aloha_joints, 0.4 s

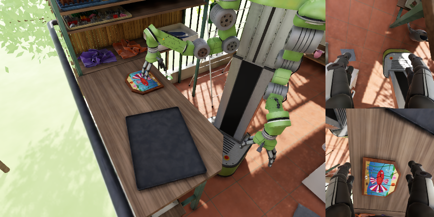R joints 39 -25 94 50 105 165 74, 381 -438 172, 0 0 -100, 99 -14 0, 126, tips 18 -74 147, 18 74 147, -18 74 147, -18 -74 147. L joints 16 -26 53 86 60 -148 134, 396 290 39, 0 0 -100, 0 -100 0, 126, tips 18 74 147, 18 -74 147, -18 -74 147, -18 74 147. Torso joints 684. Base. Camera 1077 291 872, -51 -48 -72, -68 73 -1
[0.287, -0.458, 0.923, 1.506, 1.056, -2.591, 2.339, 1.00, 0.018, 0.074, 0.147, 0.018, -0.074, 0.147, -0.018, -0.074, 0.147, -0.018, 0.074, 0.147, 0.677, -0.439, 1.641, 0.864, 1.831, 2.880, 1.296, 1.00, 0.018, -0.074, 0.147, 0.018, 0.074, 0.147, -0.018, 0.074, 0.147, -0.018, -0.074, 0.147, 0.684, 0.000, 0.000, 0.000]

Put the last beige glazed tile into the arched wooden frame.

done
